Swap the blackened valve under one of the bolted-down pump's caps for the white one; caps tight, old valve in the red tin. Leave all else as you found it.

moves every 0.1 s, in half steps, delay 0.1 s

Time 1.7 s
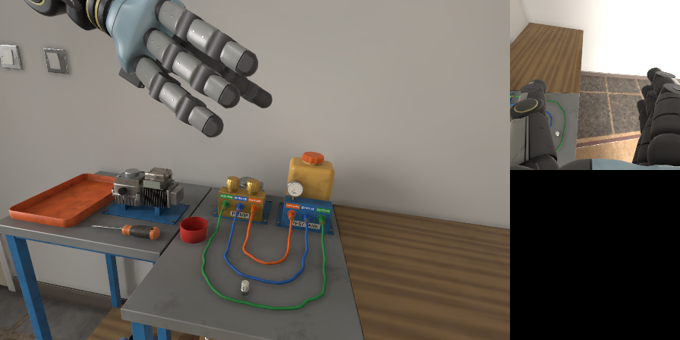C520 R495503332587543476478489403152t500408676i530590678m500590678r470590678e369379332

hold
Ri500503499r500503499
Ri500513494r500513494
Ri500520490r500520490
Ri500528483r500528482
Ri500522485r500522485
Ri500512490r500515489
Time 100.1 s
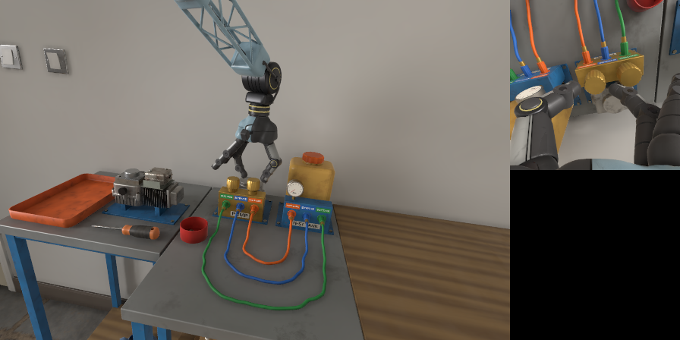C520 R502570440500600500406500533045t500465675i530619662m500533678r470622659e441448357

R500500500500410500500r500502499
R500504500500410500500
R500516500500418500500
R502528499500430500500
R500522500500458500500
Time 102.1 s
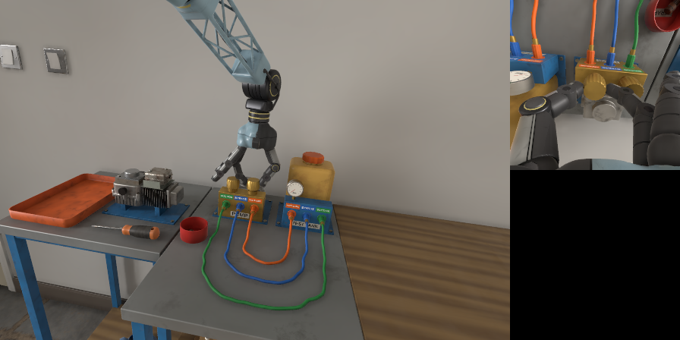C520 R502574440499600500402499518032t500471676i530611669m500526678r470613667e443452355

R500498500500594500500t500520493m500468487
R500498500500594500500i500498501m500469487
R500498500499592498500i500497502r500501499
R500498503499592498500i500497502e483492524
R500498503500594500500i500496502m500469488
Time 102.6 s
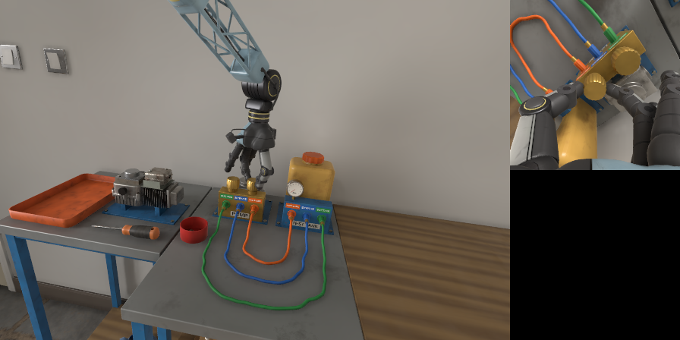C520 R502574440500600500457500591032t500470676i530607671m500526678r470604673e437448363

R501498502500594500500t500520493i500498501
R501500502500594500500
R500500503500594500500i500497501
R500498503500594500500
R500498503499576498500
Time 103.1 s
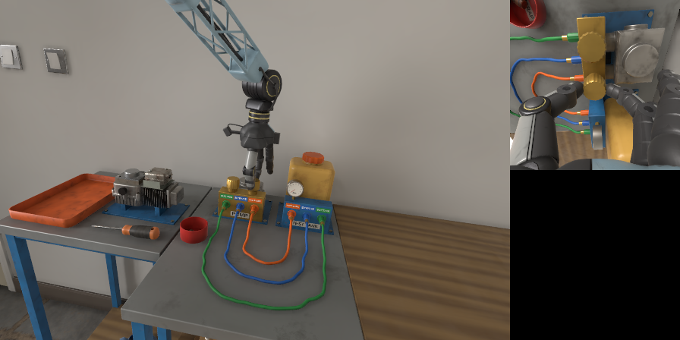C520 R502574440499600500542500591032t500470676i530601673m500526678r470603673e432446370

R500500503499540498500t500519493i500495502m500470488
R500500500500510500500
Ri500495502m500471488
hold
R498498501t500511497i500499500m500483495r500503498
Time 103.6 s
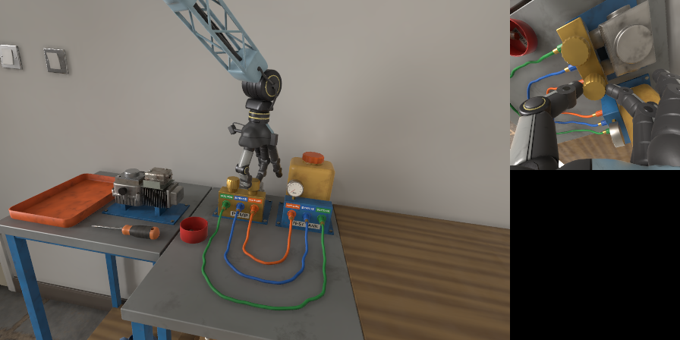C520 R502574440500600500557500582032t500470676i530596676m500526678r470603674e431446371

R498496501500496500500t500501500i500502499m500498500r500501500
R500494500500494500500t500499500m500501500
R500494500498492501500
R500494500498480501500t500500499m500500499
R500498500500456500500t500499500m500500499
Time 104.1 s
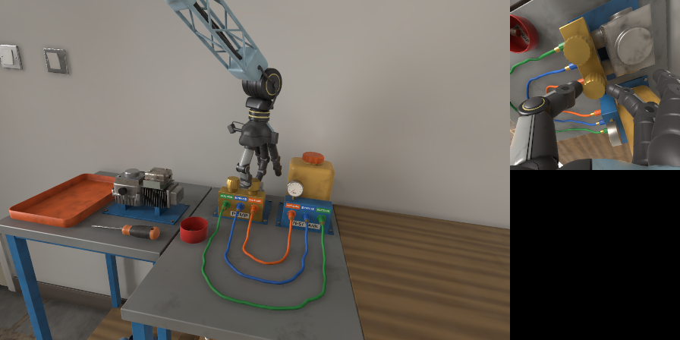C520 R502573440499600500553501585037t500468676i530597675m500528678r470603673e431445371

R499498498500432500500t500496500i500504498m500505500r500501500
R499494498500416500500t500495500m500506500
R502490499501408502500i500503499r500502499
R500488500501406502500t500499500i500511494r500509494
R500488497500406500500t500501500i500517489r500511492
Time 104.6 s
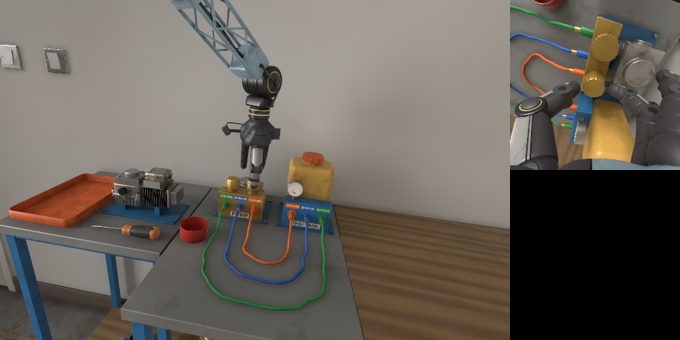C520 R502572440499600500477500597047t500463676i530603672m500533678r470606672e436446364

R499490498500408500500i500517488r500516488
R500492500500408500500i500514490r500511491
R502496499500408500500i500509493m500499500r500509493
R500498500500408500500i500505496r500506494e523514471
R499500498500410500500r500505495
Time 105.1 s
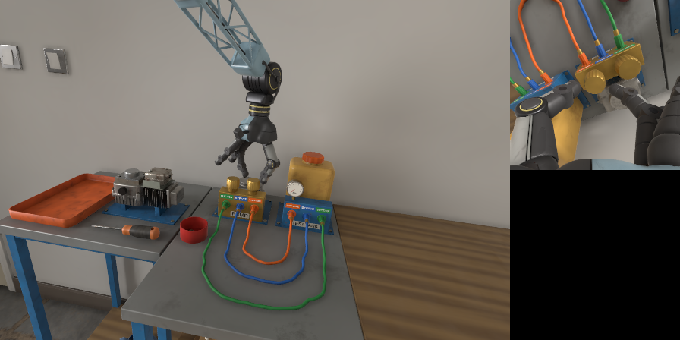C520 R502570440500600500411500547046t500464676i530622659m500533678r470622660e440448357

R499502498501410502500i500503497
R500502500501408502500r500505496
R500500500500408500500i500504496
R500508500500414500500
R500524500500422500500i500504496r500504496
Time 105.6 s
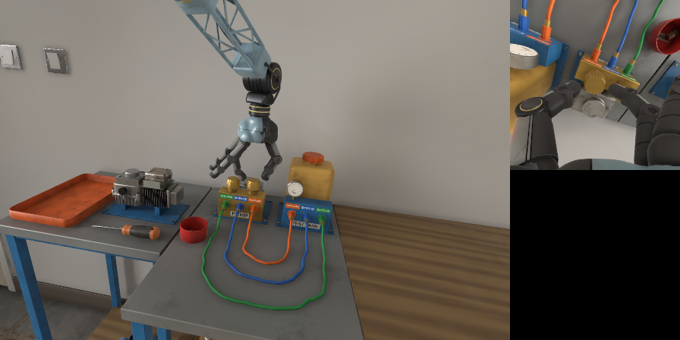C520 R502570440500600500404500473045t500464676i530622660m500533678r470622659e444451353

R502528499500442500500i500503497
R500516500500472500500
Rr500504496
Rr500503497
hold
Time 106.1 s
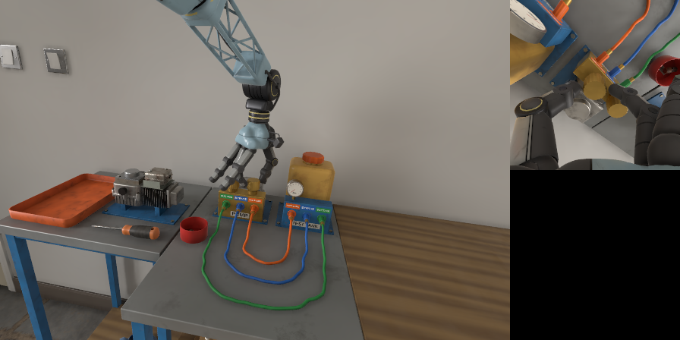C520 R502574440500600500419499442045t500464676i530621660m500533678r470622660e447456351

R500500500500502500500t500503500m500497500
R500498500500504500500t500505500m500495500
R500498500500506500500t500505500m500495500
R500500500500506500500t500505500m500495500
R500500500500508500500t500505500m500499500
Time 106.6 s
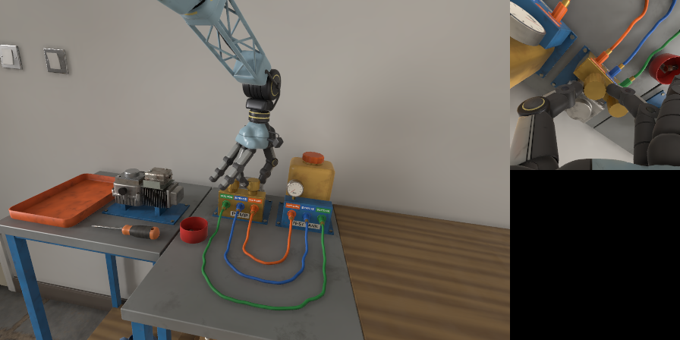C520 R502574440499600500416499445037t500469676i530621660m500529678r470621660e447455351

R500500500500510500500t500504499i500503497m500493498r500503497
R499500498500528500500t500513495i500500499m500478492r500500499
R499500498500560500500t500522492i500496503m500464485r500497503
R498500501500582500500t500525490i500494505m500462483r500494505
R498498501500590500500t500525490i500494504r500494505e487486516
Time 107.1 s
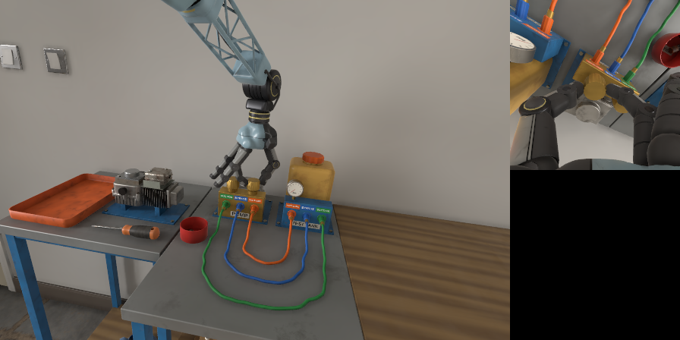C520 R502574440499600500402499482032t500471675i530614666m500526677r470617664e445453354

R500498500500592500500i500496503r500493505
R500498500500592500500i500496502
R500498500499590498500i500495503r500496503
R500498500499590498500r500495503
R500498500499594498500i500494504r500496502
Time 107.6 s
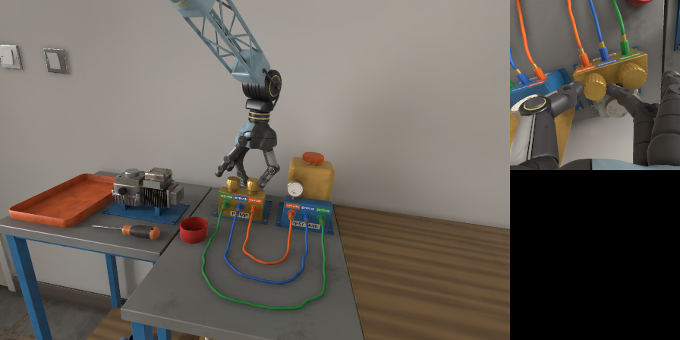C520 R502574440499600500421499562032t500471675i530607670m500526677r470609670e440449359

R500500500500594500500
R501500502500594500500i500495503r500497502
R501500502499594498500i500499500r500495503
R501500502499596498500
R501500502499596498500i500499500r500498501
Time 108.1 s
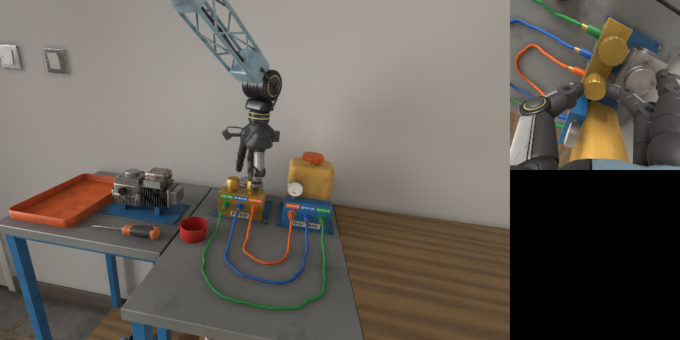C520 R502575440499600500488500599032t500471675i530602674m500526677r470603673e436447365

R501500502500594500500i500497502r500499500
R501500502500592500500i500496502r500499500
R501500502499562498500
R501500502497526500500i500499500r500497501e497504505
Ri500498500r500496502
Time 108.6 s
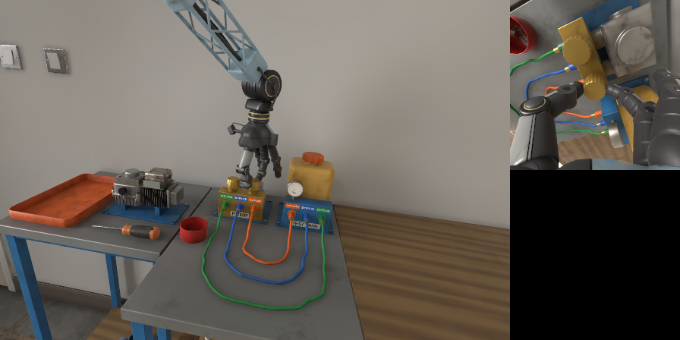C520 R502574440500600500557500582032t500471675i530598675m500526677r470600674e431445372

hold
R500500500500498500500t500522493i500498501m500468487r500497501
R501498502500496500500t500509498i500501500m500486496r500500499
R501496502500494500500t500499500m500499500r500502499
R500496500500492500500m500501500
